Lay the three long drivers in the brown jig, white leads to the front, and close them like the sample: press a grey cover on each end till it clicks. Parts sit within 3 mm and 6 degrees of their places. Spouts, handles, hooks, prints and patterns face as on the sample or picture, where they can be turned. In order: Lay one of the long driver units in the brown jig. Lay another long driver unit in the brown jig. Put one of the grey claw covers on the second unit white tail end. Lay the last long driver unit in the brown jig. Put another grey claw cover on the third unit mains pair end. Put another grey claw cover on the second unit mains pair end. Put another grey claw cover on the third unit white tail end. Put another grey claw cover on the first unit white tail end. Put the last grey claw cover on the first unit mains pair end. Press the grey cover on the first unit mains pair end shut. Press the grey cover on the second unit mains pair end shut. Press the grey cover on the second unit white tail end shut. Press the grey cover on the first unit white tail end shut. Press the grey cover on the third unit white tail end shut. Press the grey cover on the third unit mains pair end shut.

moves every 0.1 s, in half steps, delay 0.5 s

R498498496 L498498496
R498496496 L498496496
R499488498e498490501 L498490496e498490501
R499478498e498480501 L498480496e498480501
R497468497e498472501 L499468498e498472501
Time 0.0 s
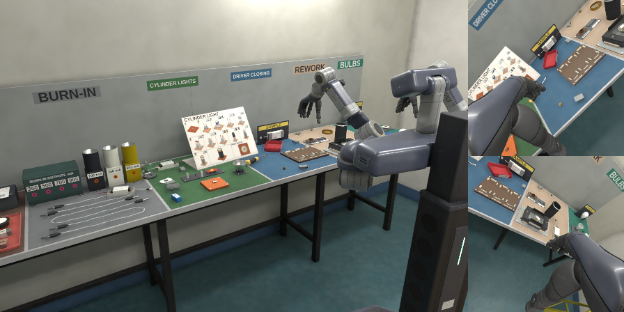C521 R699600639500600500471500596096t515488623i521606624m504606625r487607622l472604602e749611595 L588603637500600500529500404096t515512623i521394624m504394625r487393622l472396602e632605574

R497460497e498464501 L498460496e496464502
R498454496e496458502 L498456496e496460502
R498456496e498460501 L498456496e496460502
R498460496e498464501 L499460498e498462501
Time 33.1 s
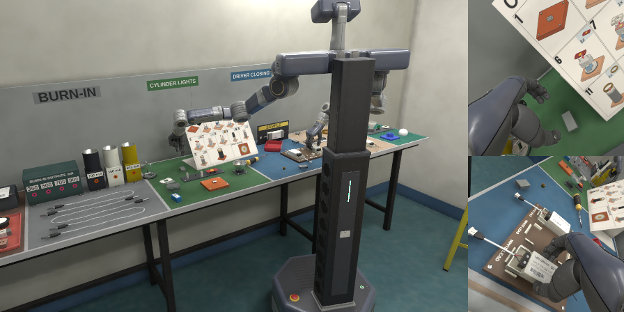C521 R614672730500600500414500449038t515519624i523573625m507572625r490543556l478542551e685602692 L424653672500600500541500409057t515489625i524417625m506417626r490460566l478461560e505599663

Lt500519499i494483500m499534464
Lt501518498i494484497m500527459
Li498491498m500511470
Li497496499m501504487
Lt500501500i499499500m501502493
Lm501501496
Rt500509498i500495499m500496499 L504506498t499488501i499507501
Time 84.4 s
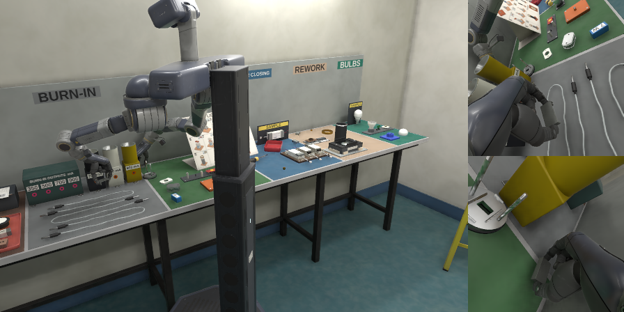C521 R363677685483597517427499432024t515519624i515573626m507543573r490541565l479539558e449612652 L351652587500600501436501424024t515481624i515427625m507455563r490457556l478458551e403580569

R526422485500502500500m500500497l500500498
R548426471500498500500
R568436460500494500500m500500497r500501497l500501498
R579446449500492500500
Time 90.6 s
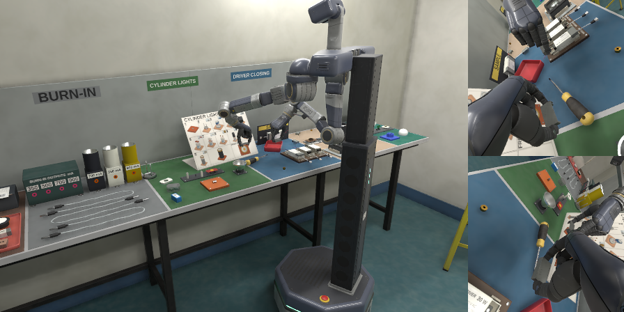C521 R564653716486597520418500443024t516519624i516572625m507545563r490543556l478542551e629634667 L517652701500600500418500443024t515481624i515427625m507455563r490457556l478458551e562580670

B475462490
B477465491
B480469492
B482473493
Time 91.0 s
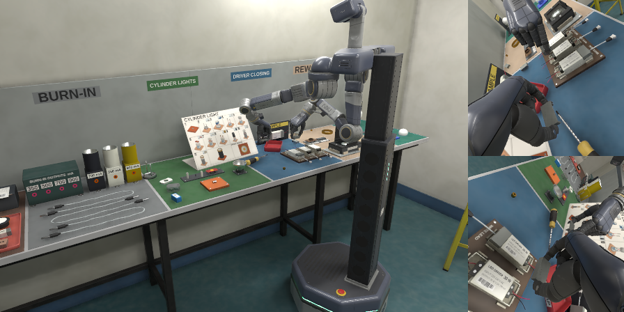C521 R591652727487597520416500446024t516519624i516572625m507545563r490543556l478542551e654634675 L544652714500600501416500446024t515481624i515427625m507455563r490457556l478458551e587580681

B485476494
B487480495
B490485496
B493490497
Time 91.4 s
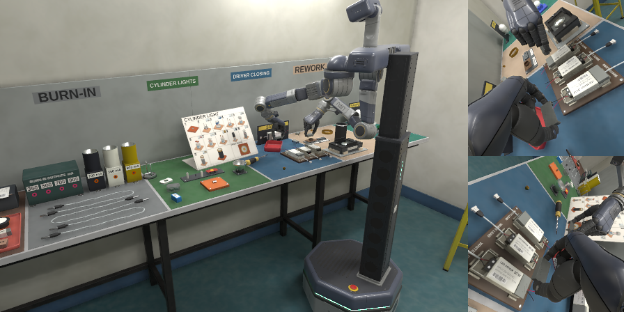C521 R611653734487597521414500449024t516519624i516572625m507545563r490543556l478542551e673634681 L564652723500600500414500448024t515481624i515427625m507455563r490457556l478458551e606580689

B496494498
hold
hold
hold
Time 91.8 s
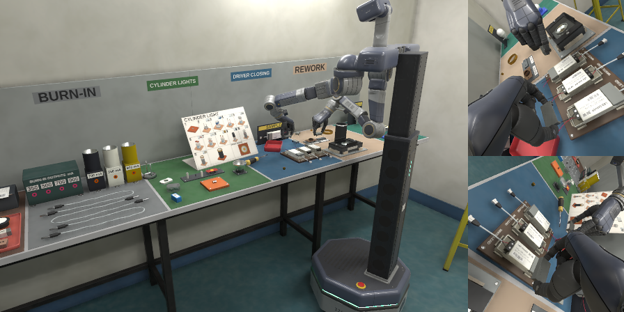C521 R623653739488597521413500450024t516519624i516572625m507545563r490543556l478542551e683634684 L575652728500600500414500450024t515481624i515427625m507455563r490457556l478458551e617580693

hold
hold
R499500483
R494502466
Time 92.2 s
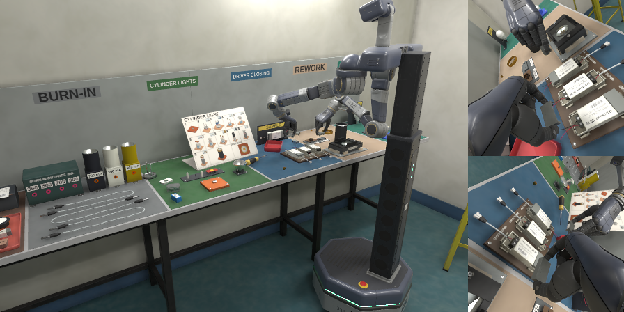C521 R625653739488597521413500451024t516519624i516572625m507545563r490543556l478542551e685634685 L577652729500600501413501450024t515481624i515427625m507455563r490457556l478458551e619580694

R488508440500502500500
R485516424
R487534427500502500500e494452405
R491550443e500454422
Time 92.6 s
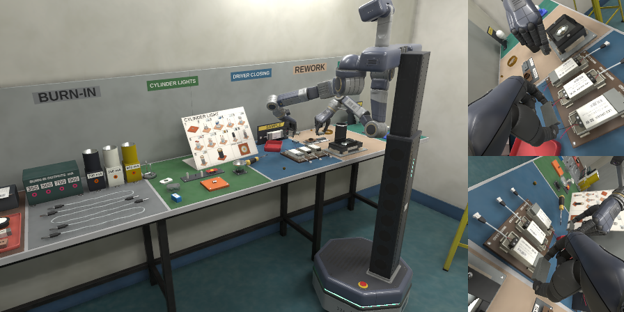C521 R624653738488597521413500451024t516519624i516572625m507545563r490543556l478542551e684633683 L577652729500600500413501450024t515481624i515427625m507455563r490457556l478458551e619580694

R496550465502502499500e496466450
R499538487e494484476
R501520497500500500500e496496495 Lt500483497
hold
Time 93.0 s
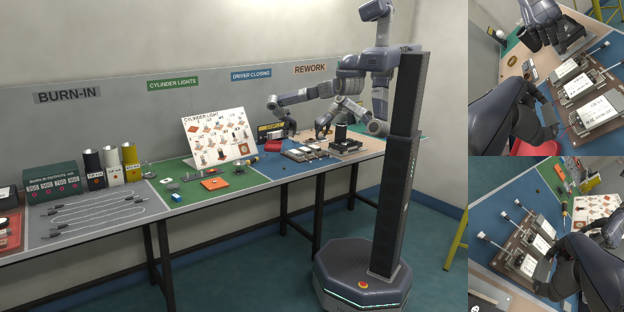C521 R621657724488597521412500452024t516519624i516572625m507545563r490543556l478542551e681625664 L577652728500600501413501450024t515481624i515427625m507455563r490457556l478458551e619580694

hold
hold
hold
hold
